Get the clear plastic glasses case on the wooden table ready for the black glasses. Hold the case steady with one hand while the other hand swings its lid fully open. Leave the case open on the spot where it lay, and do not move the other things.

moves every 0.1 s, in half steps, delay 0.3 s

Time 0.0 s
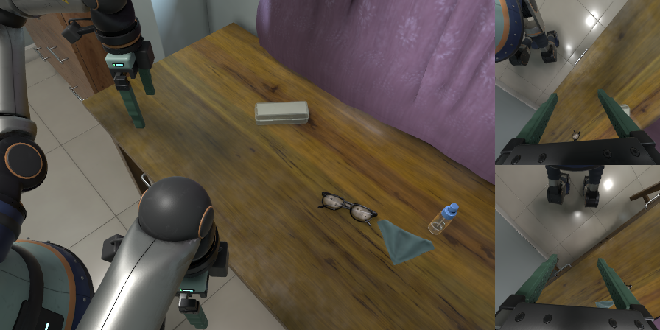C555 R483636291500600500504500600080e455587226 L449625376500600501504499600080e387587402

hold
R499504504503506503500 L507504507499488501500
R499510510510514507500 L522510517499470504500
R499516518519524512500 L535516530499450507500
R500522524523534516500 L547520537499434510500
R498524528526540519500 L554524544498424509500
R500526530529540518500 L557528547496420507500e543474482
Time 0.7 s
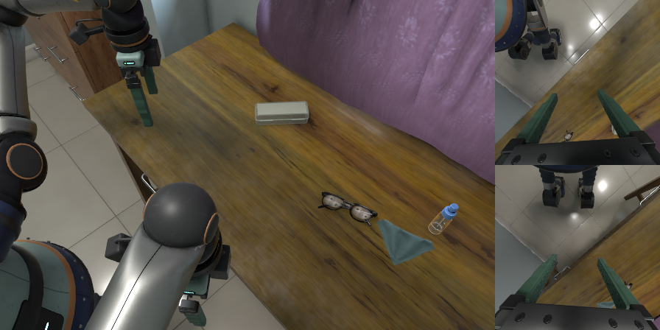C555 R483638293496600507514494599080e457589224 L453627379497600500483500599080e389585401

R500526530529540518500 L557528547493418507500e546478485
R500524530529540518500 L559528545493420507500
R501526531529542518500 L562532545492420506500
R503526530528540517500 L560534544492420503500
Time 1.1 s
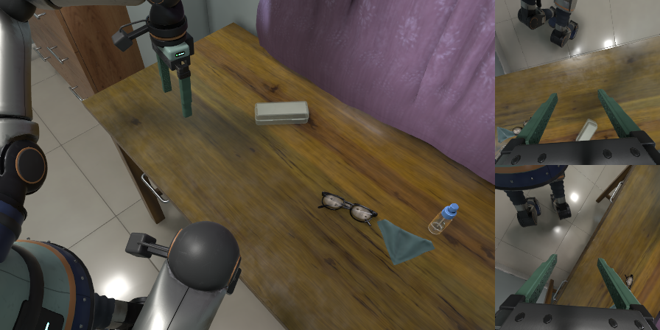C555 R483643299488595529544479587080e460595217 L464633389492599493432500573080e399579398

R503528530528540517500 L562534545490418502500
R504528528529540518500 L562536545490420502500
R504530528529540518500 L563538547490420499500
R505530527529540518500e497528468 L566540547491420498500
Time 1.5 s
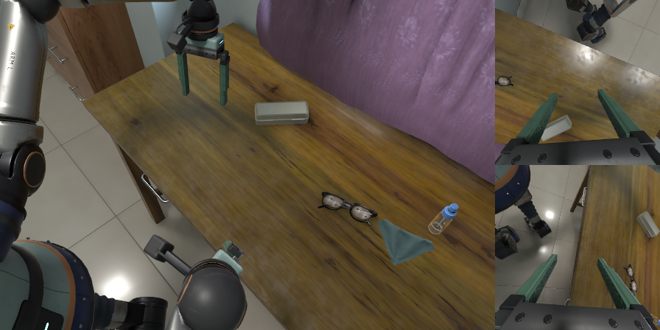C555 R483649306488584552571471564080e461603209 L478640399496598482402499520080e410580397

R507532528529540518500 L565544548490418496500
R508532527529542518500 L565544548491418495500e534520498
R507534528529542518500 L566546549493418493500
R508534527528542517500 L567546551494420492500
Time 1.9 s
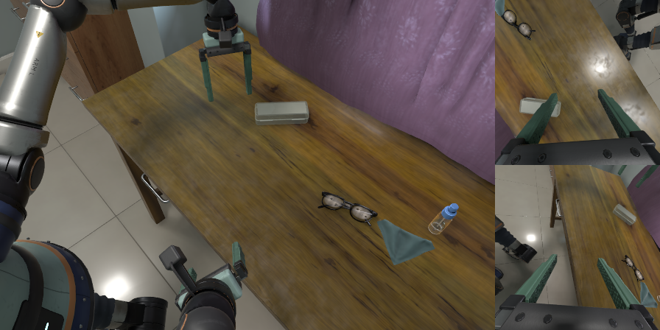C555 R484655312495570572590472533080e461610202 L491649409509597476408499461080e419586398

R508530524526538516500 L562546548494426492500
R503524524525532514500 L553540543495434490500
R501522523523528513500e491396584 L549536539498440490500
R505522518523528513500 L547538540500442492500
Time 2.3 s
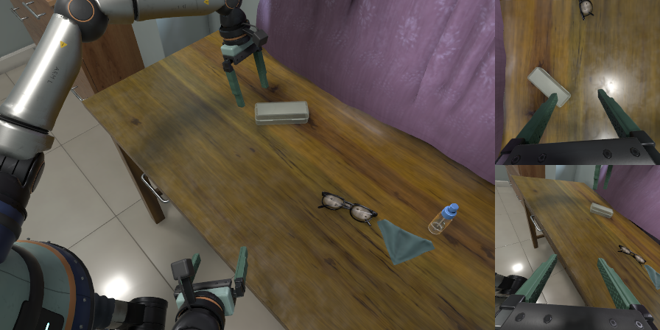C555 R485663318510554583598482500080e461609201 L505659420526595481445499417080e427591397

R515522511520530510500 L544536538498444493500
R512520508516524509500 L535528530498454493500
R506514508512518508500e507514522 L527522524500466494500
R503510506507512504500e507520504 L518514516501478496500
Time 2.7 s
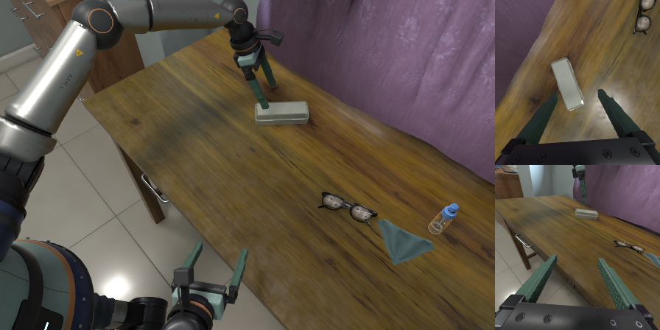C555 R486668322523542588597494477080e459594218 L515667429537593494486500401080e433594396

R502506504504508501500e506516500 L512508508500486497500
R500502503501504501500 L504504504
Re504510493
R500502500
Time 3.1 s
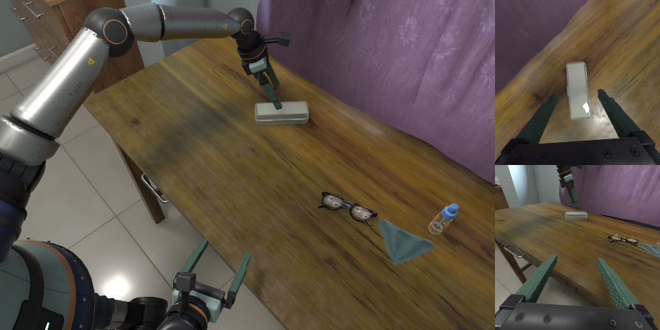C555 R487670323531538587594499467080e460597221 L519670433541591502505500400080e436597395

hold
hold
L497502500500500500494
L480512498
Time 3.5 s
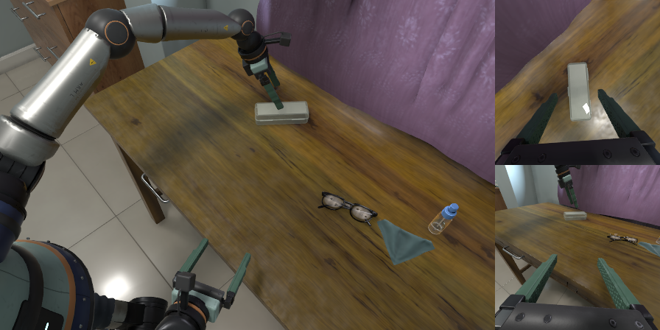C555 R487671323531538587594500467080e461598220 L519670433541591502505500400080e437597395

L463524496501502501500
L460530493
L471530493500502500500
L487530496
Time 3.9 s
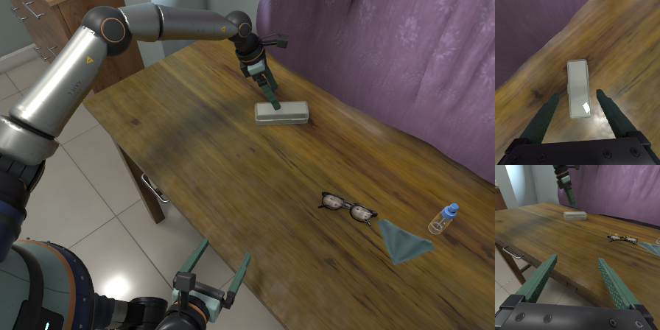C555 R487671323531538587594500467080e461598220 L515673432540591502505500400074e433595396

L500530500500502500500
L508530500
L510528501
L507516501
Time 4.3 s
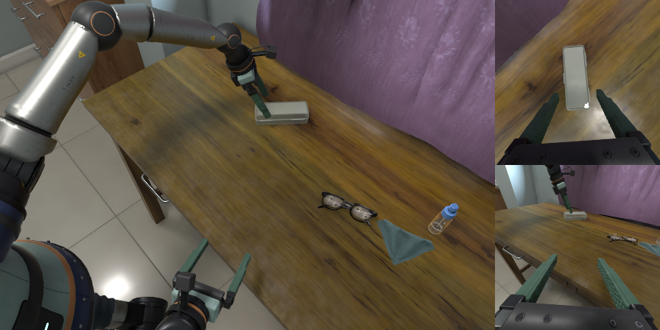C555 R487671323531538587594500467080e461598220 L512679431541591502503500400074e431596398

hold
L501500499
hold
hold
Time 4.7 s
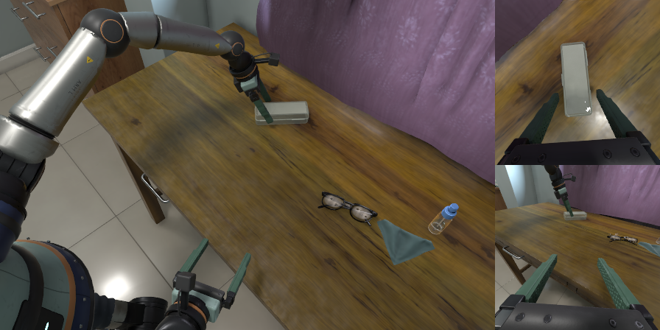C555 R487671323531538587594500467080e461598220 L513683432541591501503500400074e433599398

hold
L500500500500500500460
L500500500500500500460
L500500500500500500460
L500500500500500500460
L500500500500500500460
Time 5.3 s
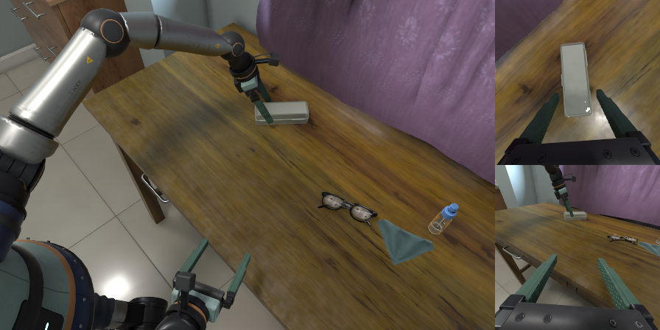C555 R487671323531538587594500467080e461598220 L513683431541591501503500400066e433599398

L500500500500500500490
L500500500500500500490
L500500500500500500490
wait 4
L500482497500508500500
L498464490500516500500
L496456475500522500500
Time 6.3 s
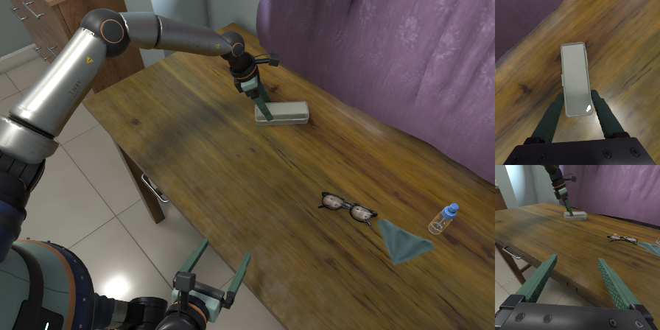C555 R487671323531538587594500467080e461598220 L513683431541591501503500400052e433599398

L495464463500522500500
L497478473500514500500
hold
hold
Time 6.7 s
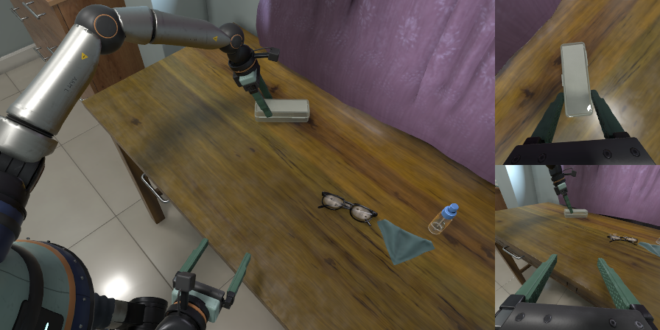C555 R487671323531538587594500467080e461598220 L513676428541591497491500400052e429595398

hold
L499500480500516500500
L495500461500532500500
L494498454500538500500
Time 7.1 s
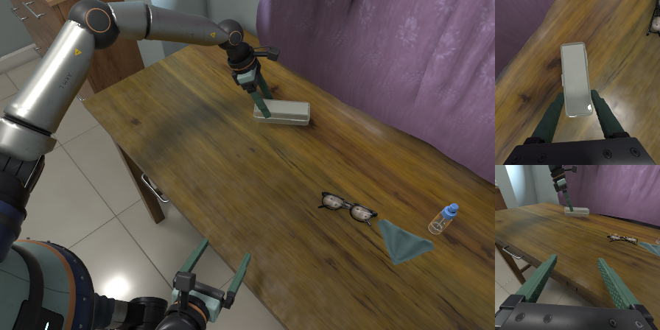C555 R487671323531538587594500467080e461598220 L512675425540591495487500401052e429594398

L494498454500538500500
L492500452500540500500
L492500452499540499500
L491500454500538500500
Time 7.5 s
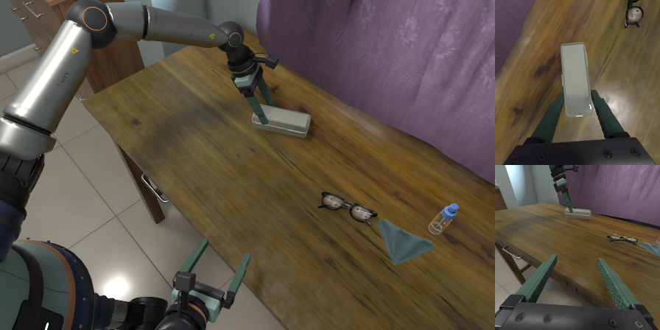C555 R487671323531538587594500467080e461598220 L511675416538591485462500408052e427595400

L491500454499538501500
L494500454499538501500
L492500455500538500500
L491500454500538500500
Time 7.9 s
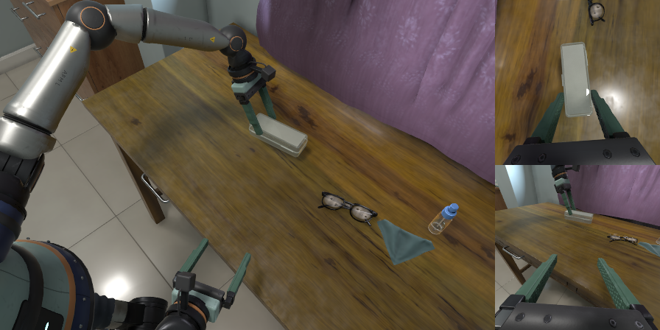C555 R487671323531538587594500467080e461598220 L510675406531591474437500423052e427596400

L492500455499538499500
L492500455500538500500
L491500454500538500500
L489500455500538500500
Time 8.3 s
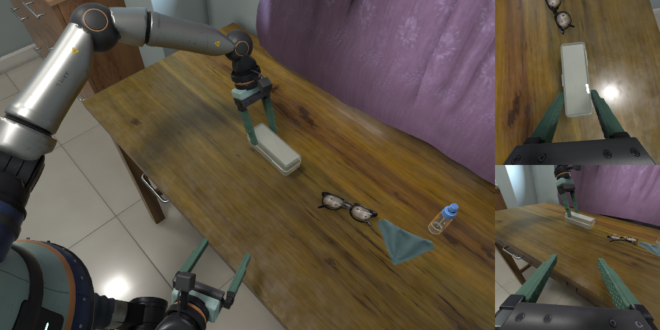C555 R487671323531538587594500467080e461598220 L508675396523591466417500444052e429597400

L489500455500538500500
L491500457500536500500
R501502501 L491498457500536500500
R503514511 L491500457500538500500
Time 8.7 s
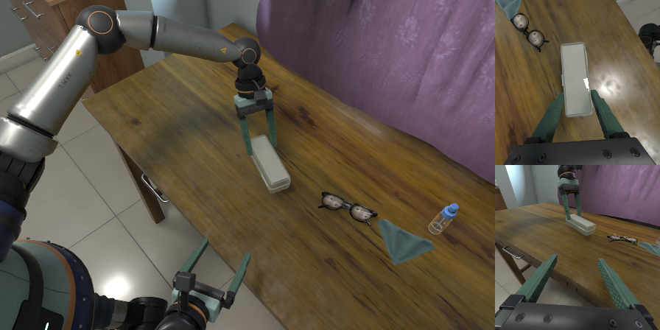C555 R487671323531538587594500467080e461598220 L506675386512591462405500470052e432597398

R507528522 L491500457500538500500
R510536528 L491500457499538499500
R511536526 L490502458497538500500
R510536528e511546515 L490512458499538501500
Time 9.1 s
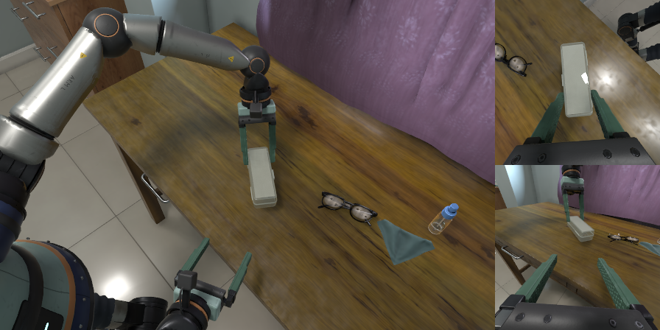C555 R488674325531538587594500467080e462601222 L504675377501592460400500497052e436597395

R510532525 L493522461500534500500
R506520514 L494530471500526500500
L495534482500518500500
R500500500 L498532490500510500500
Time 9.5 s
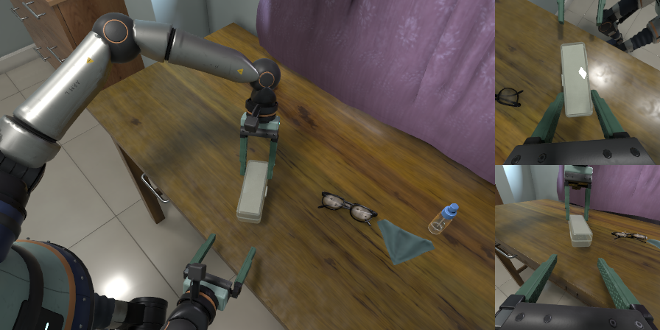C555 R490681331531538587594500467080e464610226 L503677368490591460403500525052e442598391

L500524497
L500512500
hold
hold
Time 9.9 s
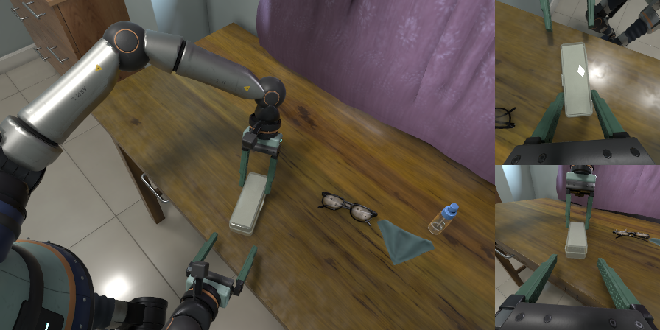C555 R490682332531537587594500467080e464611227 L502683365486591461406500534052e445601390

R503512514500498500492
R507524528 L500502500
R510528534500498500500
R509524532500498500500
R507518528
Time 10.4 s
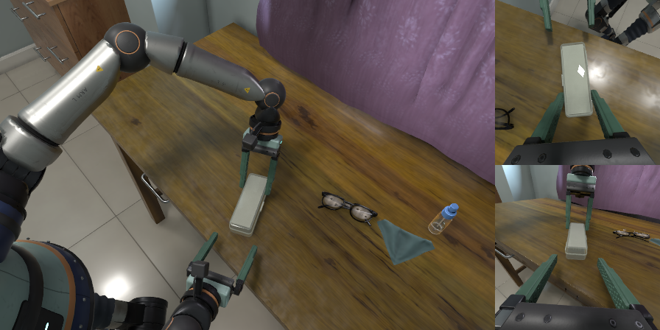C555 R490684334530537588595500467072e464614229 L502683365486591461406500533052e445601390

R508512524
R508510524e500528508
R508506521 Le500494497
R505504513
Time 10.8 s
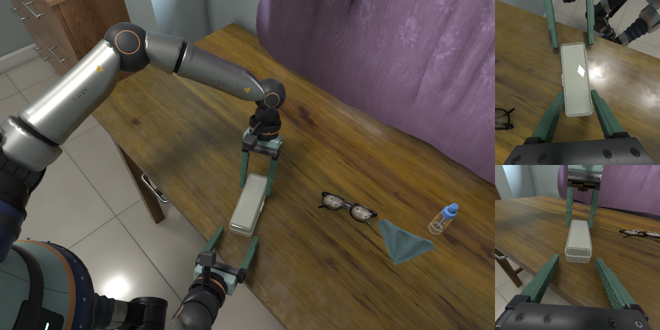C555 R492688341529537588595500468072e464621233 L502683365486591461406500534052e445600390

hold
hold
hold
R501500499500498500470
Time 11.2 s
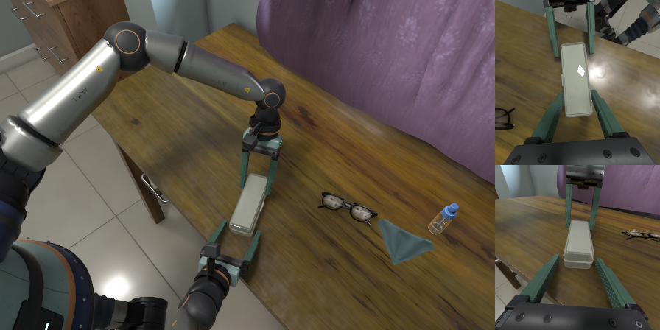C555 R493689344529537588595500468072e464624235 L502683365486591461406500533052e445600389

hold
hold
hold
R499500501
hold
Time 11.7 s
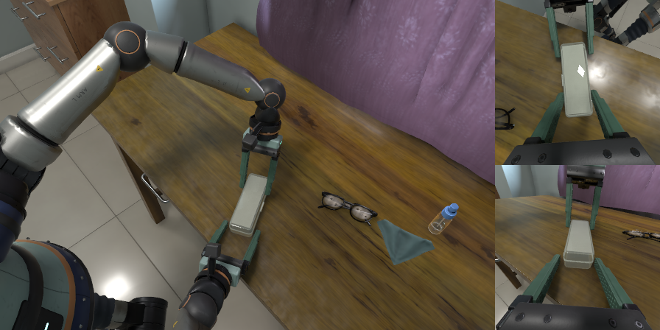C555 R493689344529537588595500469059e464625234 L502683365486591461406500533052e445600389

hold
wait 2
L500500503498498493500
L500498503497498486500
L500496503492500479500
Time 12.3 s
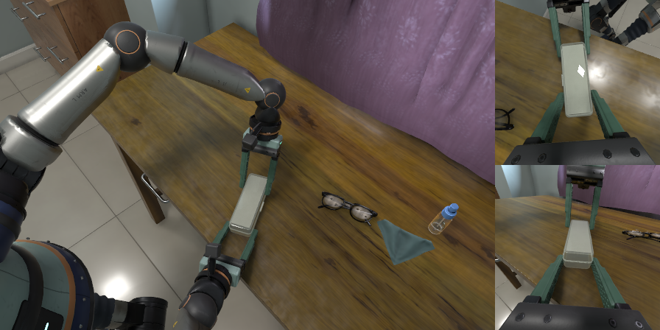C555 R493689344529537588595500469054e464625234 L502683365486591462406500534052e445600389

L501494501490500472500
R499504499502502507500 L499490501488500465500
L499490501484500461500
L497490503486500462500
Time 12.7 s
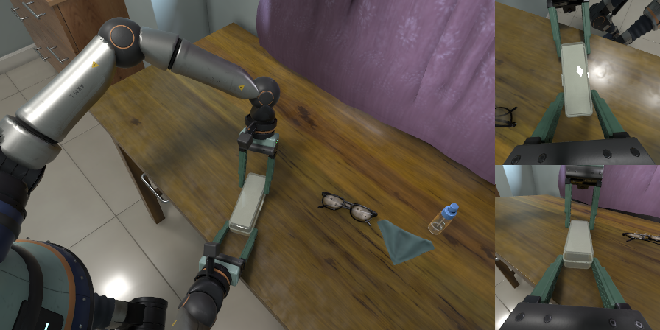C555 R493689344529537588595497470055e464624235 L501683366494591459406508533052e439599394

L497490503486498465500
L496490504486498465500
L496490504486498465500
R501502499 L495492506486498465500
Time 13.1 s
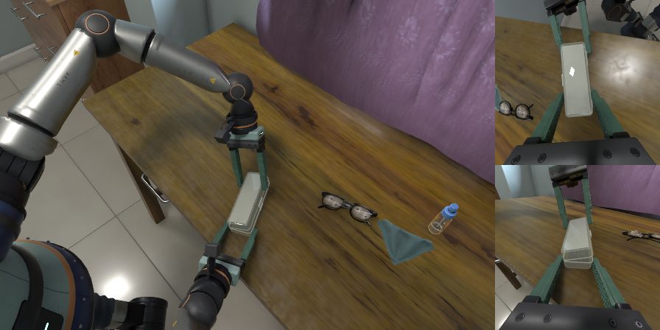C555 R493689344529537588595500469055e464625234 L501681366518585451412536532052e422604405

L493492505486498465500
L494494503486498465500
L493494502486498465500
L493494505486498468500
